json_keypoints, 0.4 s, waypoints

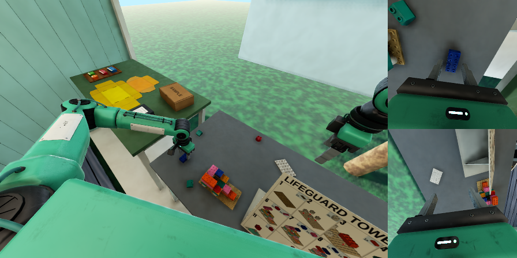R 450 -322 321, 0 -1 -100, -84 54 -1, 80. L 477 166 47, 0 0 -100, 45 89 0, 48. Base. Head 15 48. Camera 131 20 669, 64 17 -74, 26 -97 0
{"right": {"points": [450.0, -320.8, 440.5, 492.4, -349.2, 320.9, 408.2, -295.2, 320.1]}, "left": {"points": [477.2, 166.0, 166.8, 492.0, 196.5, 46.7, 461.5, 135.3, 46.8]}, "base": [0.0, 0.0, 0.000], "head": [0.261, 0.836]}

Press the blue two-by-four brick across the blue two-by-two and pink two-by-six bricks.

{"right": {"points": [450.2, -320.5, 440.4, 492.5, -349.0, 320.8, 408.3, -295.0, 320.1]}, "left": {"points": [479.2, 163.3, 143.3, 495.6, 193.9, 23.5, 463.6, 133.5, 23.2]}, "head": [0.259, 0.836]}
